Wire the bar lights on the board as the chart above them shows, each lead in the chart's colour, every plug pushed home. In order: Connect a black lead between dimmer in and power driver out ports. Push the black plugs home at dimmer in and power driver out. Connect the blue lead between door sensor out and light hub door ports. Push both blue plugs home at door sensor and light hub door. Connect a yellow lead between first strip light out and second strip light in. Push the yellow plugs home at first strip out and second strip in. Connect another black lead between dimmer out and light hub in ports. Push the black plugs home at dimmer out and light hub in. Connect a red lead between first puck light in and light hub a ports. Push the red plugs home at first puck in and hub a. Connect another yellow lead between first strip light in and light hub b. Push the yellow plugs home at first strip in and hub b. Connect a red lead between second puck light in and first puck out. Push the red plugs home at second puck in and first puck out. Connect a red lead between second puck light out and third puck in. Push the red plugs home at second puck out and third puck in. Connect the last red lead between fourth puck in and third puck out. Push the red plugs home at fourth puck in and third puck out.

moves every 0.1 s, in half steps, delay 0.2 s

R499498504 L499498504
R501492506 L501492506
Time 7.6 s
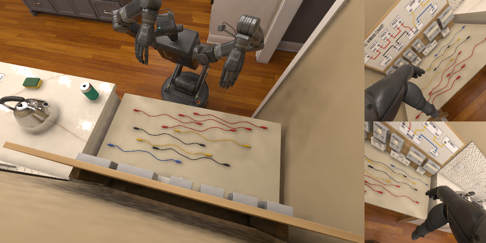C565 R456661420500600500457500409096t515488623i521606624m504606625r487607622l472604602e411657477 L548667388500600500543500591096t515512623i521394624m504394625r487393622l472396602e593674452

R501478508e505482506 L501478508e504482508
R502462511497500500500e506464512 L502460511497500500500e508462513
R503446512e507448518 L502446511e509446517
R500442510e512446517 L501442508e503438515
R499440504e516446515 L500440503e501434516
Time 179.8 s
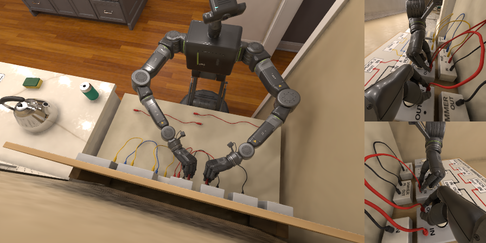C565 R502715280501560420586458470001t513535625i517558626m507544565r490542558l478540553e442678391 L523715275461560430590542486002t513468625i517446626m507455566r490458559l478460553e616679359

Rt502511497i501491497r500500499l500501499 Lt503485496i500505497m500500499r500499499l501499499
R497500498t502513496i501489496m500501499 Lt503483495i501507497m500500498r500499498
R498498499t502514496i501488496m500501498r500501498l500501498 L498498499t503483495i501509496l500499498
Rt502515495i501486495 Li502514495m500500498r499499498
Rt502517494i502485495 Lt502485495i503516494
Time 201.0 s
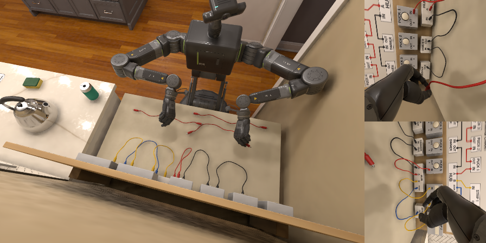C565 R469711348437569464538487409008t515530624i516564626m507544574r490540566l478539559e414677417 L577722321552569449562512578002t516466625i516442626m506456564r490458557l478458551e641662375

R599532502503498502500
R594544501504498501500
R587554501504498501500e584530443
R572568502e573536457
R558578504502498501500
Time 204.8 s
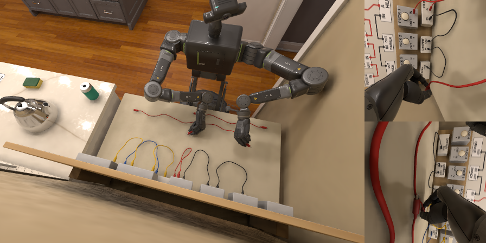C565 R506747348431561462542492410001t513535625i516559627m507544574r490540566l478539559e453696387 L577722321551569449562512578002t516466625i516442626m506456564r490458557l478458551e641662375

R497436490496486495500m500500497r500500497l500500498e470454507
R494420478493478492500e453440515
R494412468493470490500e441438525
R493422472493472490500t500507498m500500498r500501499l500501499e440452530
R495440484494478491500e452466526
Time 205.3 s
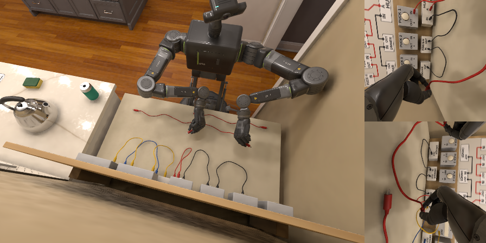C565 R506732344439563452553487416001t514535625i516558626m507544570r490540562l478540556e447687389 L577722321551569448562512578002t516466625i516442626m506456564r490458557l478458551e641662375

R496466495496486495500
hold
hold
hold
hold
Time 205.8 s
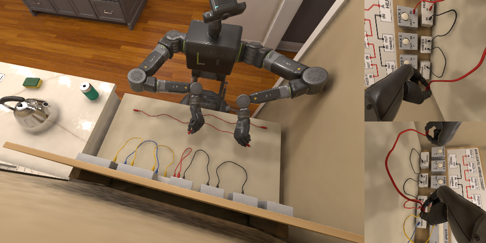C565 R506722340449564442563482425001t513535625i516558626m507544568r490541561l478541555e437680394 L577722321551569449562512578002t516466625i516442626m506456564r490458557l478458551e641662375

hold
R500484497498496499500 L481482495499506504500
R502468491496492495500 L460468487498514506500
R500454480493486492500 L435452476494524511500
R499450472491482488500 L420448469492530514500
R496450459488480486500 L413448466492534517500e483484492
R498454450488478486500 L411454465491534518500
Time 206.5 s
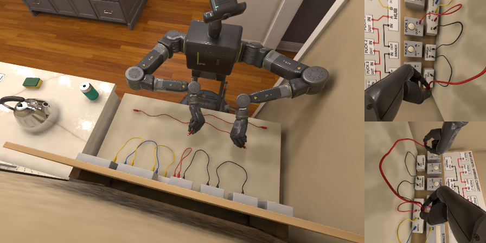C565 R506716337456564437567478430001t513535625i516558626m507544568r490541561l478541555e434678396 L568716317541570442570517570002t516466625i516442626m506456564r490458557l478458551e639661375

R496464442488478486500e473500522 L413462462491536521500
R497470438487478485500e479506517 L417472460491536521500
R495480434488478486500 L424480457493536520500
R495486428490478487500 L428484455494536518500
R491494423492478487500 L432492451494538518500
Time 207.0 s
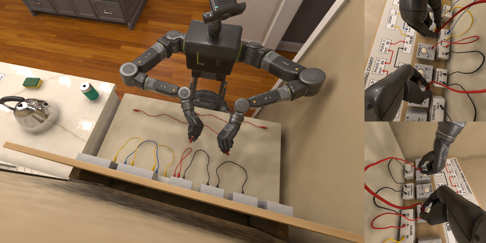C565 R507707322476561425575463446001t513535625i516558626m507544568r490541561l478541555e427677401 L545706307511570429583533545002t516466625i516442626m506456564r490458557l478458551e635660372

R491502420491476488500 L439500448495538516500
R491510416493476492500 L447510444498540513500
R491518416495476496500 L456516442498540509500
R490524417497478500500 L469524439498540503500
R488528423499478504500 L480530440496540499500
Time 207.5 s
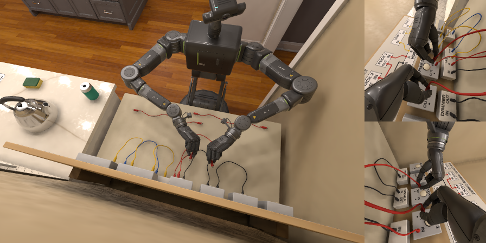C565 R505707301496558418581454464001t513535625i516558626m507544568r490541561l478541555e427682401 L528706293479567429588545516002t516466625i516442626m506456564r490458557l478458551e629666366

R488526436501482506500 L493528447495534496500
R489522452500486507500 L500524457498526496500
R493516472499490504500 L505516471498518496500
R495508484499492504500 L505510481497512498500
R496502495 L503504492498506499500
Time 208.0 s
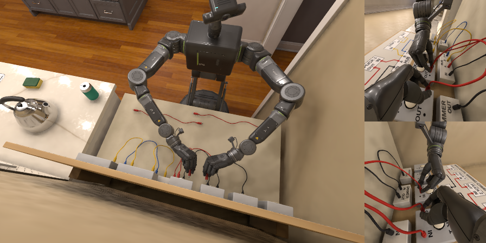C565 R503714284507558419587457477001t513535625i516558626m507544568r490541561l478541555e437679394 L524713280460566436589544489002t516466625i516442626m506456564r490458557l478458551e618669360

R498498499
L499498502
hold
hold
L500496503
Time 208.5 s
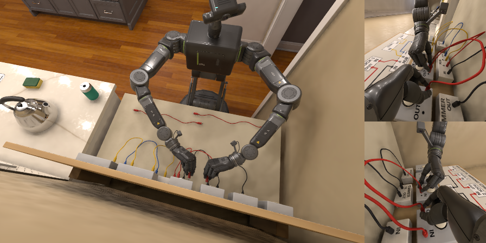C565 R503715283508558419589458480001t513535625i516558626m507544568r490541561l478541555e440678392 L525715278458566438589543485002t516466625i516442626m506456564r490458557l478458551e615671359

R499498502500502500500t500511497i502490497m500500499r500500499l501500499 L499496502500502500500t501486495i502513495r500500501l501501501
R500498500501506498500t500513496i502488496m500500497r500501497l501500498 L500496497501506498500t502478492i503520492
R501498498501510498500l500501498 L499498494501508498500t502476490i503522490r499500500l501500500
R501498496501512498500t502512496i502487496m500500497r500501497l500501498 L498498493501508498500i504523490m500499499
R499498494500510500500m500501497l500501498 L498498493501506498500r500499499l500499499
R498498493r500501498 L498496493t505478491i501524489r500499499
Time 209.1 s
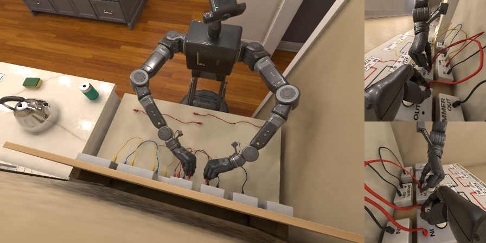C565 R503715282506558419587458476000t511536625i516558626m507544566r490542559l479541553e440678392 L525714277456567439589542483000t516464624i518443626m506456564r490458557l479459552e613670359

R496498495 L498498493i504523490m500500499
R495498494 L498498493
R493496492 L499498492
R492498491 L501498488
R492500491t503515495i502486495 L501500488
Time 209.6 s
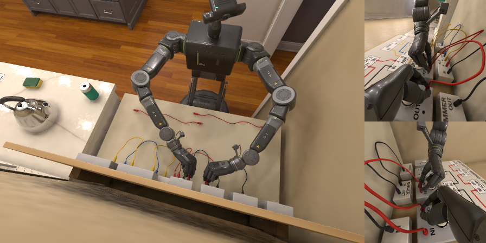C565 R502715280502558419586458472001t512536624i516558626m507545563r490543556l478542551e441679391 L524715275455567441589542480000t516464624i516442626m506455563r490457556l478458551e609671358

R492500491t503518494i502484494 L501500488
R492500491t503520493i502482492 L503500490
R492500491t504522492i503480491 L503500490500498500500
R495500494t504524490i504478490 L502500491
R498500499t504525490i502478490 L500500497
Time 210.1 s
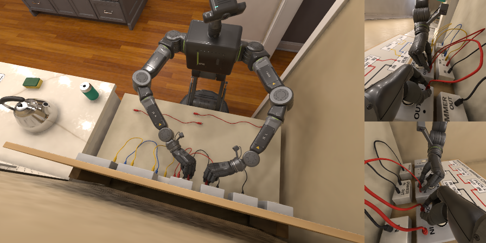C565 R502715279503558419586458473000t513536624i516557626m507545563r490543556l478542551e443679391 L524714274455567442588542480000t517464624i517442626m506455563r490457556l478458551e607672357

R502500501t501512496i497487495 Lt500489497i501512496
Rt502499500i501500500 L501498498t499500500i500501500
Rt502498500i501501500 Lt500501500i500499500
Rt502498500i501502500 Lt500501500i500498500
Rt501498500i500502500 Lt500502499i500498499
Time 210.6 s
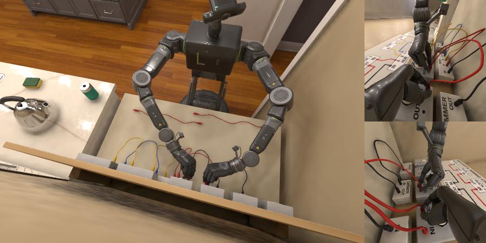C565 R502715279503558419586458472001t511535624i518557626m507545563r490543556l478542551e443679390 L524715274455568442588542480002t517465624i516442626m506455563r490457556l478458551e607672357

Rt501498500i501502500 L500496503t500502500i500498500
R501496506t501496500i499505499m500499504r500499502l500498502 Lt499504500i499496500m500502503r500502503l501502502
Ri497504499m500500506r500497504l500499503 Li499497500m500501504r500501503l500501502
Rt501498500m500500506r500498506l500498505 Lt499502500m500501508r500503504l501502505
Rm500500506l500499503 Lt499501500m500499505r500501505l500501504
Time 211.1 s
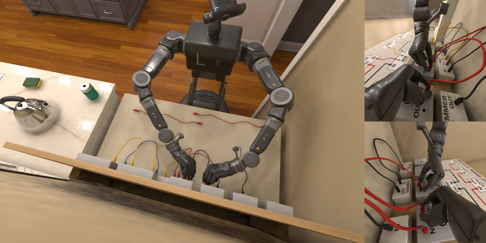C565 R501715278502558419586458472006t513532624i519561626m507545564r490542557l478541552e443679390 L524715273455567441589542481006t517468624i516438626m506455563r490457557l478459552e608672357

Rt501500500i499500500m500499504l500500502 Lm500500503
Rm499499504r500500502l501500502 Lm500500502r500500504l500500502
Rr500500502 Lm500500502r500500502
Rr500500502l500500502 Lm500500502r500500502l501500502
Rr500500502l500500502 Lm500500502
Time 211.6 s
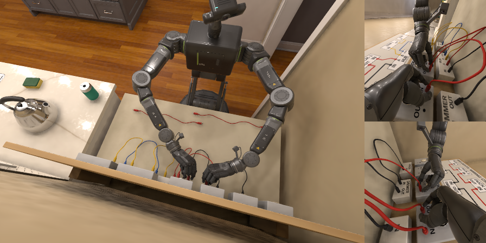C565 R501715279502558419586458472009t515530624i515564625m506543573r490540563l478540557e443679391 L524715273455567441589542481009t516470624i516436626m507456571r490460564l478461557e608672357

Lm500500502r500500501
Ll500500501
L498496503
Rl500499500
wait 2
R499500504508488496500 L498502509494500501500
R498500506515476494500t500503500i500498500 L499504512490500503500t499498500i500504500
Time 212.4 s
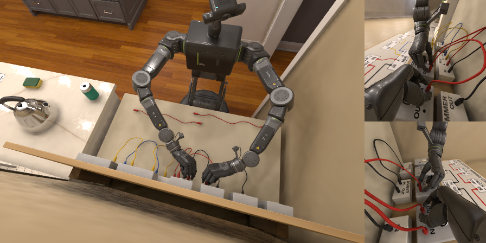C565 R501715279502558419586458472009t515530624i515564625m506543574r490540566l478539560e443679391 L524715273455567441589542481009t516470624i515436626m507456574r490460566l479461560e607672357

R496494505512480497500t500505500i500496500 Lt499495500i500506500
Ri500496500 L502498504i501506500
Rt500504500i500495500 Lt500495500i501507500
Rt500499500i500495500 L499498504t500501500
Rt500499500i500495500 Lt502484494i503517493m500500499r500500499l500500499
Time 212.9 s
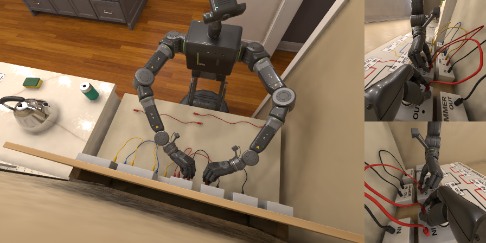C565 R502715279513564424588458479004t515533624i516561625m506543574r490540566l478539560e446673389 L524715274454564438588542479003t515467625i516441626m507456574r490460566l479461560e610673358

Rt501509497i501492497 Lt504468485i506531483m500500497r500500497l500500497
Rt503526490i504477489m500500497r500500497l501501498 Lt507456474i509540472l501500497
Rt504534485i506471484 Lt507458476i508539473m500500497r500500497
R500496503t504532485i505471484m501500497r500500497l501501497 L500496503t507458476i509540473m500500497r500500497l501499498
R502494501t504532485i504470483m501500497r500500497 L500496500m500500497l501499498
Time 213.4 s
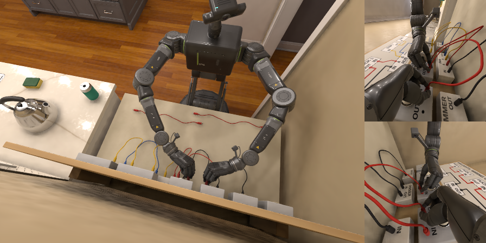C565 R502715279513564424588458479000t515535624i518557625m506543572r490540564l479539558e446673389 L524716274454564439588542479000t514464624i516444625m507456571r490460563l479461557e610673358

R497494498t505533484i506469482m500500497l500500498 L501496496m500500497r500500497l500500498
R493496492t506535482i507467481m500500497r500500497l500500498 L502496491m500500497l500500498
R490498487t506539478i508464477m500500497r500500497l500500498 L502498484m500500497r500499497l500500498
R488500483t506541476i509462474m500500497l500501498 L501498478
R486500479m500500497r500501497l500501498 L501500476t507460477m500500497r500499498l500499498
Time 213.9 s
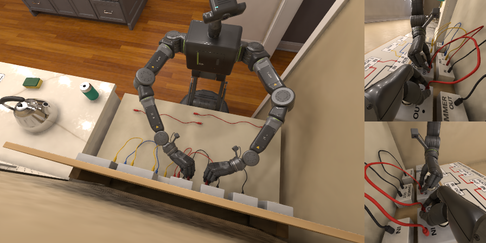C565 R502715279513564424588458480000t516536624i516557625m506544568r490540560l479540555e447673389 L524715274454564439588543479000t515464623i516443625m507456566r490460559l479460554e609674357

R486500479i509462475m500500497l500501498 L500500477
R488500483t504539477m500501498l500501498 L502500481
R487498485t504538478i509460474m500501498r499501499 Lt505462478i509542472m500499499r500499499l500499499
L502500481
R488498486
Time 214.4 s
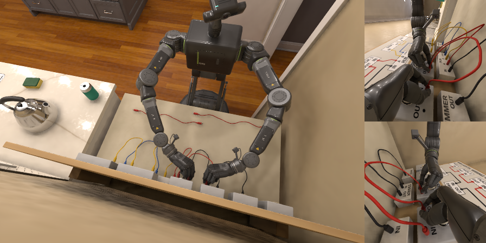C565 R501715277514564425588457480000t517538623i516558625m507544564r491541557l478541552e450674387 L524715272453565440588543478000t516462623i516442626m507456563r490459557l478459552e606675357

R495498496t503538478r500502499 L501498496t505461477r499499499
R501496506t501530485i506468482r500501499 L500498507t503469485i506534482
R502496507t501511496i502488496r500499500 L500498507t501489496i502513495r500499500
Rt501500500i500501500 L498496506t501500500i500499500r501501501
Rt501499500 Lt501501500i500499500
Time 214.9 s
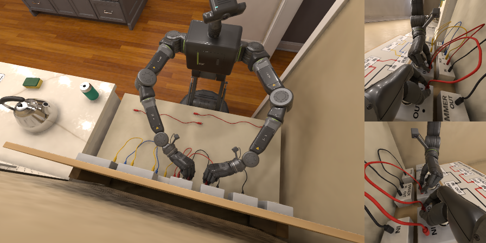C565 R502715278513564424588458479000t516537623i516558625m507545563r490543556l478542551e449674388 L524715273454565439588542479000t515463623i516442626m507455563r490457556l478458551e608674357

Rt501499500i500502500 Lt501501500i500498500
Rt501499500i500502500 Lt501501500i500498500
Rt501498500i500503500 Lt501504500i499496500m500500502r500500501l500501501
Rt500498499 Lt500505500r499500503
Rt500499499i499500500 Lm500501507r499501503l501502505
Rt499498500i499500500m500499503r500499502l500499501 Lt499502501m500503506r500501507l500501503
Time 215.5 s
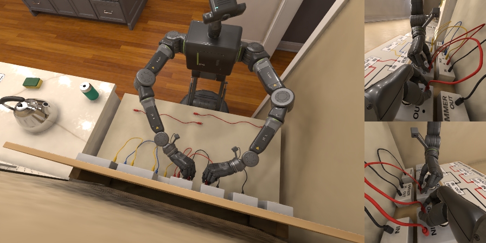C565 R502715278513564424588458479005t517533624i516561625m507545563r490541556l478542551e448673388 L524715273454564439588542479005t516467624i516438626m507455563r491458557l478458551e609674357

Rr500499503l501497503 Lm499501507r500501505l501501506
Rt498498501i500501500m500499507r500499507l501498505 Lm499500505r500500504
Rm500500505l500499503 Lr500500502l501501504
Rl500500502 Lr500500502
Rm500500502r500500502l500500502 Lm500500501l500500501
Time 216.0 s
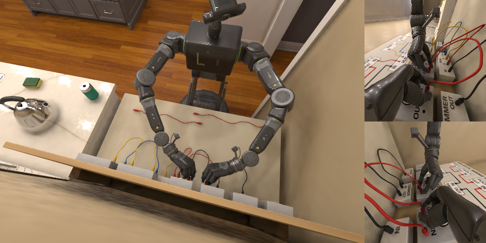C565 R502715278513564424588458479007t517531624i515563625m507543566r490540560l479539554e448673389 L524715273454564439588542479010t515471625i516436626m506457572r490460564l479461558e609674357

Rm500500502r500500502
R498492509500502500500r500500502 L500492507498498499500
R495484516501506498500m499500502l501500502 L501484516500494497500
R487470530501514496500m499500502 L503470532501486496500
R478460549501522496500m500500502 L506458555502478497500
R465454566499530494500m500500502l500500501 L509450577504470495500
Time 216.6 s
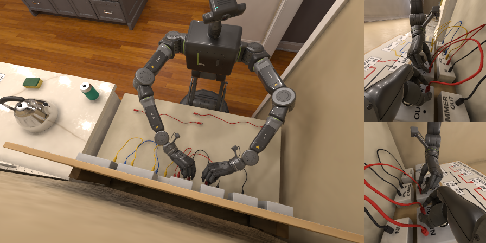C565 R501714279512564424588458477008t515530624i516564625m507543571r490540565l478539558e446672389 L524714274456565438589542480010t515471625i516436626m506457574r490460566l479461560e610672358

R454454580500534493500 L512452600505464494500
R448458588502536494500e422496563 L512458610504462491500
R451464588502538494500e439492557 L514468611504462491500
R466474575502534494500e457498543 L514476591504466491500
R484484553502528494500e476502525 L512484567505472494500
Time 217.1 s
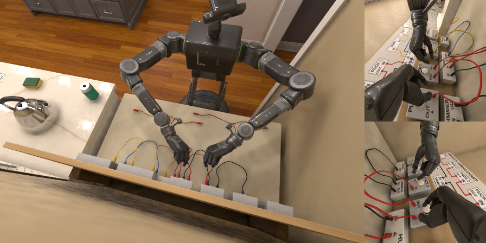C565 R492704295495564424577453456008t515530624i516564625m506543574r490540566l479539560e427669403 L527704293476568431592538505010t515471625i516436626m506457574r490460566l479461560e624655367

R497492530502518497500 L507492538505482494500
R502494514 L501496516502490497500
R502498504 L499498504
L500498503500500500500
hold
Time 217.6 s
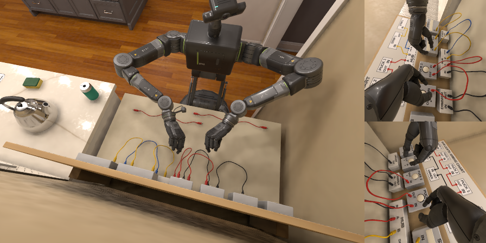C565 R487700307483566427564451441008t515530624i516564625m506543574r490540566l479539560e421669409 L530700307494571430591533526009t515471625i516436626m506457574r490460566l479461560e624645372

hold
hold
hold
R503498502
hold
hold
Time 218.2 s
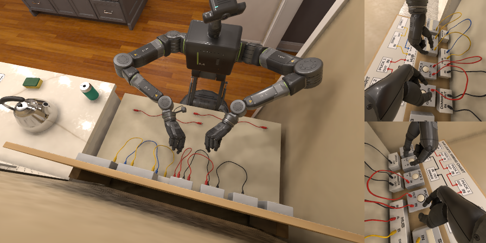C565 R487700307482566427565451441008t515530624i516564625m506543574r490540566l479539560e421668409 L530700307494571430591533526010t515471625i516436626m506457574r490460566l479461560e624645372

hold
B500499500
B496491500
B489478500
B483465501
B480458501
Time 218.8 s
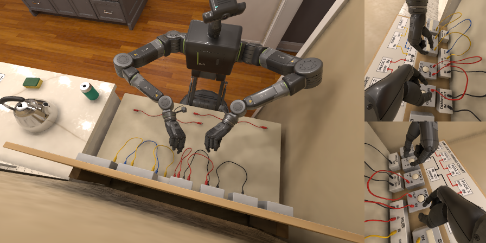C565 R487700307482566427565452441008t515530624i516564625m506543574r490540566l479539560e420668410 L530701308494571430591533526010t515471625i516436626m506457574r490460566l479461560e623645373

B480458501
B483467500
B491481500
hold
hold
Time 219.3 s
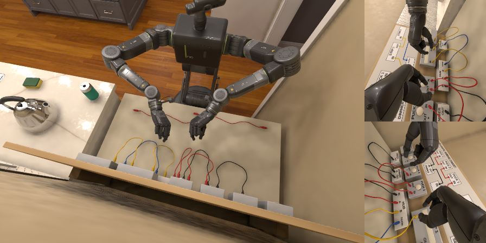C565 R468700323483566426564451441008t515530624i516564625m506543574r490540566l479539560e403668423 L511700323495571429591532526010t515471625i516436626m506457574r490460566l479461560e607645387

hold
hold
hold
hold
hold
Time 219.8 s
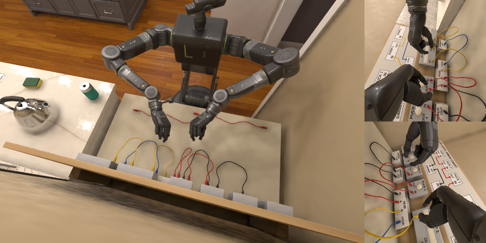C565 R469700322482566427565452441008t515530624i516564625m506543574r490540566l479539560e402669424 L512701322495571430591533526010t515471625i516436626m506457574r490460566l479461560e606645387

hold
hold
hold
R498498506 L499498504
R489500517503506502500 L500500513499492504500
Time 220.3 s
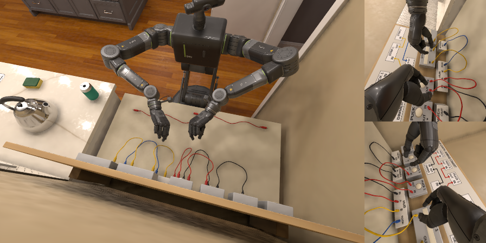C565 R469700322483566427565452441008t515530624i516564625m506543574r490540566l479539560e402669424 L512700323495571430591533526010t515471625i516436626m506457574r490460566l479461560e605645387

R476502532508514506500 L503504522498484506500
R462504554513522510500 L503508535498474506500
R447508570517528511500 L502512547499468504500
R439512580517532511500e477472537 L502516554499466504500
R435514582517534511500e479476537 L503518555500466503500e449490484
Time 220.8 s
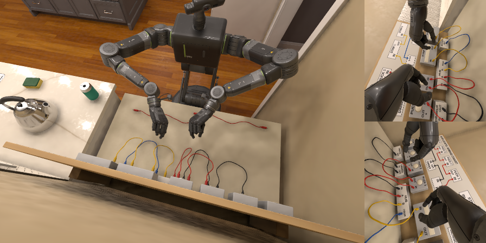C565 R464701328474568432561457434008t515530624i516564625m506543574r490540566l479539560e400666427 L512702326499570429587536535010t515471625i516436626m506457574r490460566l479461560e606647386

R435516582516532509500e479484537 L503522555501466498500e438484483
R435518582514532508500e478490539 L503520552501466496500
R434524583515532507500 L503528552502466494500
R435526582515534507500 L503530552503466492500
R437528580512534507500 L503534552506466489500
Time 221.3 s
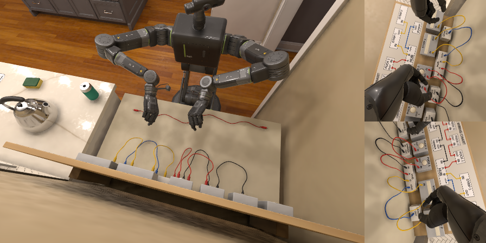C565 R447705349453573451543471415008t515530624i516564625m506543574r490540566l479539560e394662437 L514707340519571432573537558009t515471625i516436626m506457574r490460566l479461560e594645382

R439534580512534507500 L504536551508464489500
R442542576512534507500e486510522 L504542548508464489500e411518485
R444548570510536507500e490512513 L503548545508464489500e415524486
R450554562510536507500e497518500 L504554538511464488500
R457560553510534507500e500522490 L503558532514464488500
